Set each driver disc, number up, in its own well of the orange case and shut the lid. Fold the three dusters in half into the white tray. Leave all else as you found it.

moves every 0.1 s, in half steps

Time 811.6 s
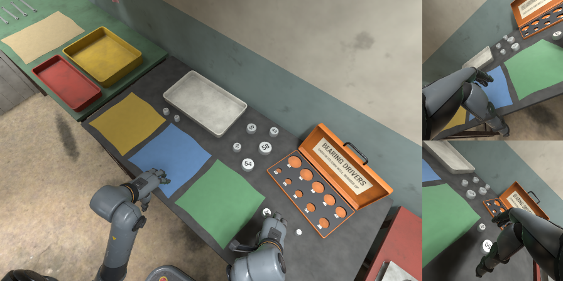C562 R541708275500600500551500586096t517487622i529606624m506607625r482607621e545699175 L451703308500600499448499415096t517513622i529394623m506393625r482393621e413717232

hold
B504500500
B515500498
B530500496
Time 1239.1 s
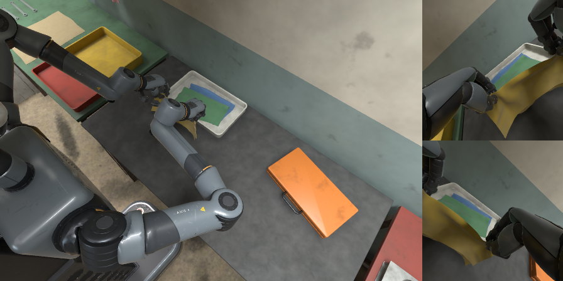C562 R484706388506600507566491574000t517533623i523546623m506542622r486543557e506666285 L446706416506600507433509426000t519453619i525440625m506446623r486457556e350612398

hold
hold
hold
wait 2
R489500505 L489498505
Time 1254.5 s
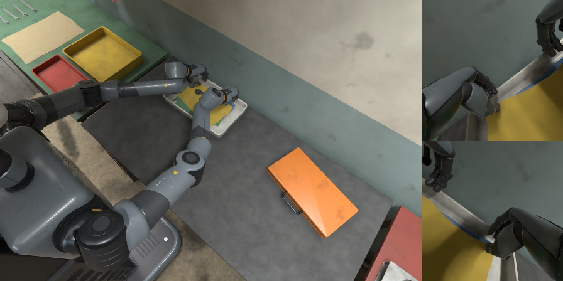C562 R522734429514598516565479573018t517529623i525564625m506564625r487541566e482671317 L488733460514598515434521428019t517471623i525435625m506435625r487460567e384679397

R502500501 L502498501
hold
hold
hold
R498494499 L498496499
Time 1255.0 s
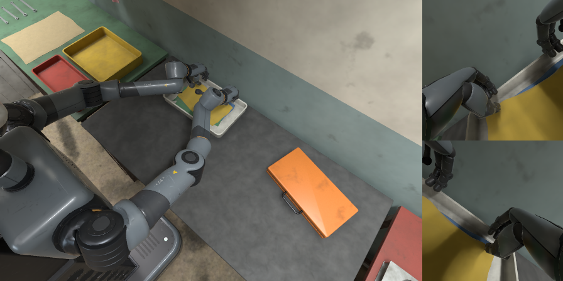C562 R523734429514598516565479573018t517529623i525564625m506564625r487541566e481671318 L488732460514598516434521428019t517471623i525435625m506435625r487460567e384679397

R498488499 L498490499
R498478496 L497480498
R496470495498502499500 L496470495
R494460491 L491460491
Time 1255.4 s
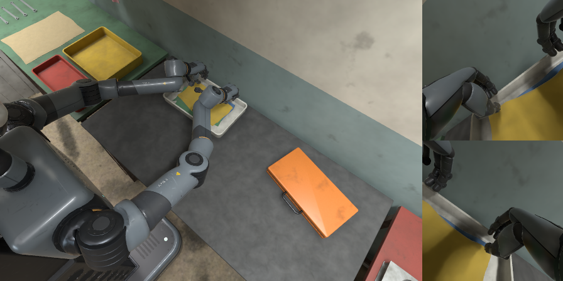C562 R522730429514598516566479572018t517529623i525564625m506564625r487541566e484670316 L487729460514598516434521428019t517471623i525435625m506435625r487460567e382678398

R492450487499500502500t500497500i500503500m500503500 L485452489t500503500i500497500m500497500
R491450479499500502500t500496500i500504500m500504500 L479454485t500505500i500496500m500496500e464488519
R487456471t500497500i500503500m500503500e543480467 L474460481497500500500t500503500i500498500m500498500
R485462462497500500500t500493500i501507500m500507500e543482462 L469464478t500507500i501494500m500494500
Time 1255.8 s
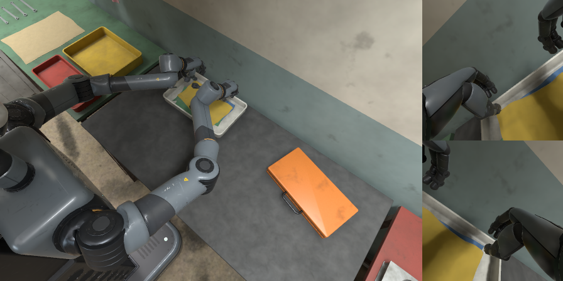C562 R520719424514598515566479572025t517526623i525567625m506567625r487541566e493666310 L483719457514598515434521427025t517474623i525432625m506432625r487460567e375676402

R483464458t500497500i500502500m500503500 L465468477499500502500t500502500i500498500m500498500
R482468457498500503500t500493500i501507500m500507500 L463468476499500502500t500507500i501493500m500493500
R483468455t500498500i500502500m500501500 L463470476498500503500t500501500i500499500m500499500
R483470455t500493500i501507500m500506500 L463470476t500506500i501494500m500494500
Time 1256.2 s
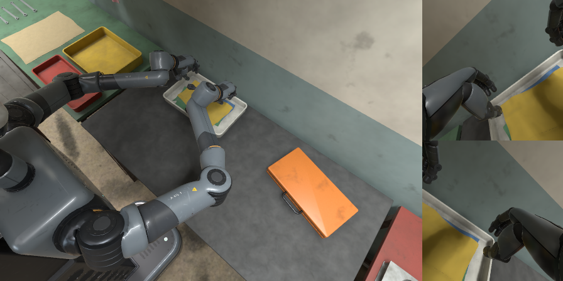C562 R516711415513598514566480573036t517521623i526573625m506573625r487541566e500664300 L475712451513598514434519427036t517479623i526427625m506427625r487460567e365676404

R484470457498500503500t500498500i500502500m500502500 L464472474t500501500i500499500m500499500
R484470457t500493500i501506500m500507500 L463472476497500500500t500507500i501493500m500493500
R483472455t500498500i500501500m500502500 L460474476t500502500i500499500m500499500
R482478453t500493500i501506500m500507500e519486467 L460476474498500503500t500507500i501494500m500494500
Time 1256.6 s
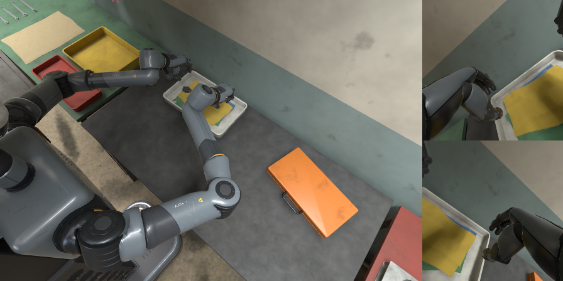C562 R512705406513598514566481573046t517515623i526578625m506579625r487541566e505663292 L467706446513598513434519427045t517484624i526422625m506422625r487460567e356675404

R484480451496500502500t500498500i500502500m500501500 L460478474t500501500i500499500m500499500
R485482449t500493500i501507500m500506500 L459482475t500507500i501493500m500493500
R485486449t500498500i500502500m500501500 L457486474t500501500i500499500m500499500e454486499
R486488448499502502500t500493500i501507500m500507500 L454488474499500502500t500507500i501494500m500494500
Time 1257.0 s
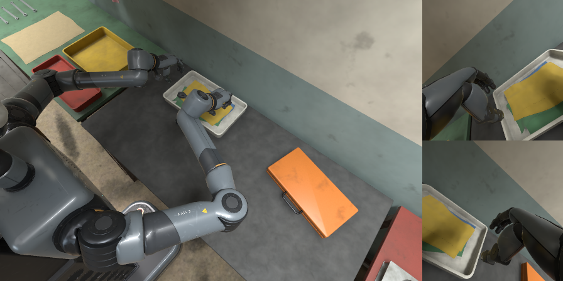C562 R508701395512599512566483573056t517510624i527583625m506583625r487541566e509660283 L458702440512598513434517427054t516488624i527418625m506418625r487460567e347672404

R486490448t500499500i500501500m500502500 L454490474t500502500i500499500m500498500
R485492445499500502500t500493500i501506500m500507500 L456492473t500507500i501493500m500493500
R485490445t500498500i500501500m500502500 L456492473497500500500t500502500i500498500m500498500
R487492446498500503500t500493500i501507500m500507500e508486459 L454492474t500507500i501493500m500493500
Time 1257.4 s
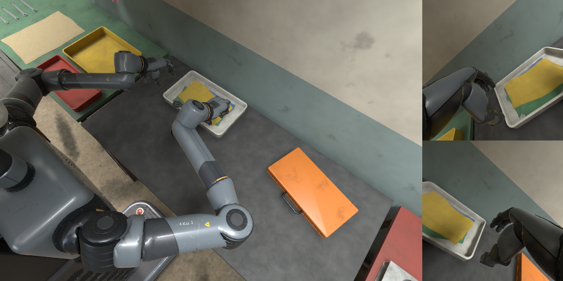C562 R505698383511599512566483573066t517505624i527588625m506588625r487541566e511660272 L448700435512599512434517427064t516493624i527413625m506413625r487460567e336670402

R486492448t500498500i500502500m500502500e506484460 L456492476499500502500t500502500i500498500m500498500
R484492447t500493500i501507500m500507500e504486456 L454492474498500503500t501508500i501493500m500493500
R486492448t500497500i500502500m500502500 L454492474t501503500i500497500m500497500
R487492446497500500500t500493500i501507500m500507500 L454492474t500508500i501492500m500492500
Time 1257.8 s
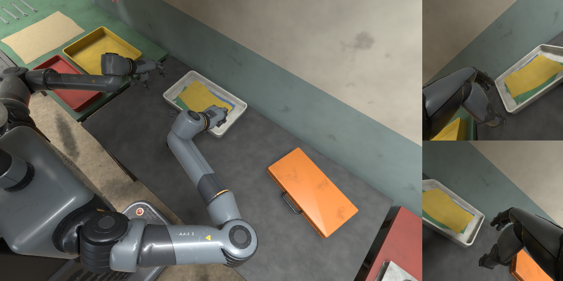C562 R502696371510599512566484573077t516500624i528593625m506594625r487541566e512657262 L438698429511599511434515427075t517499624i528407625m506407625r487460567e326665400

R487492446t500497500i500503500m500503500 L456492473t500503500i500497500m500497500
R487492446499500502500t500493500i501508500m500508500 L454492474499500502500t500508500i501493500m500492500
R486492448499500502500t500497500i500502500m500503500 L456492476t500503500i500497500m500496500e457456481
R487494456t501493499i501506499m500507500 L465494477499500502500t500508499i501493499m500492500
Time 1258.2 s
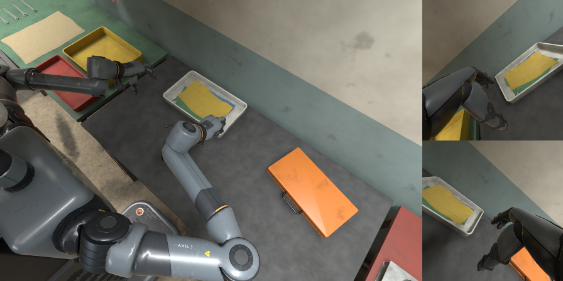C562 R498695360510599511566485573091t516493623i529601625m506600625r487541566e512654252 L428696424510599511434515426090t517506624i528400625m506400625r487460567e315658395

R490494466t501497500i500502500m500503500 L471496482t500503499i500497499m500497499
R495496479499500502500t501495499i501506499m500506500 L481498489499500502500t500506498i501494498m500494499
R497498488t500497499 L489498495
R499500494t500497499 L496498499
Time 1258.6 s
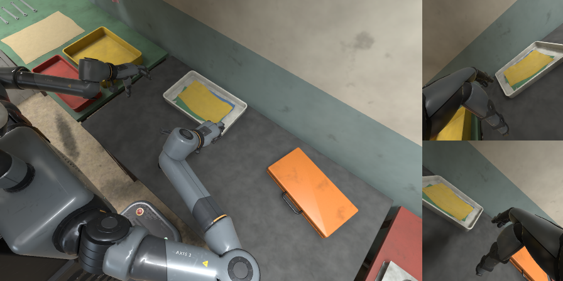C562 R497694354510599510567486573096t517488622i529605624m506606625r487541566e511651247 L423695421510599510434514426096t516512622i529395624m506394624r487460567e311653393

Li500499500
hold
hold
hold
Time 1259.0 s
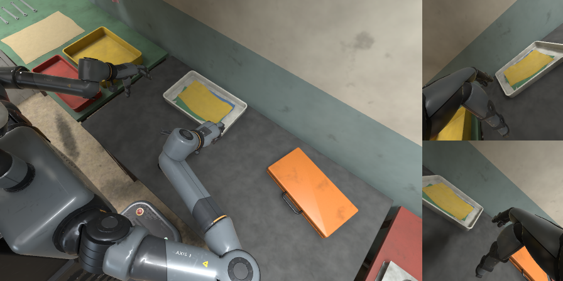C562 R497694354509599510567486573096t517487622i529606623m506607625r487541566e511651247 L423695421509599510434514426096t516513621i529394623m506393624r487460567e311653392

hold
hold
hold
hold
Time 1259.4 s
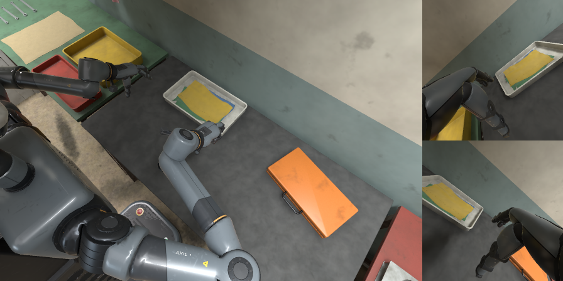C562 R497694354509599510567486573096t517487622i529606623m506607625r487541566e511651247 L423695421509599510434514426096t516513621i529394623m506393624r487460567e311653392

hold
hold
hold
hold
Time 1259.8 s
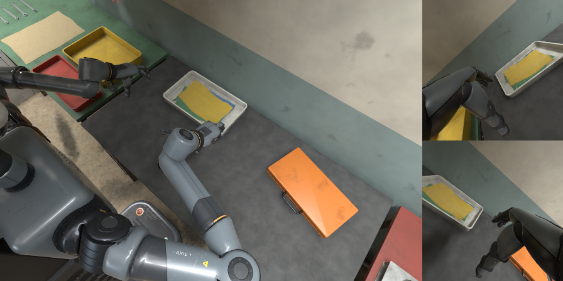C562 R497694354509599510567486573096t517487622i529606623m506607625r487541566e511651247 L423695421509599510434514426096t516513621i529394623m506393624r487460567e311653392

done
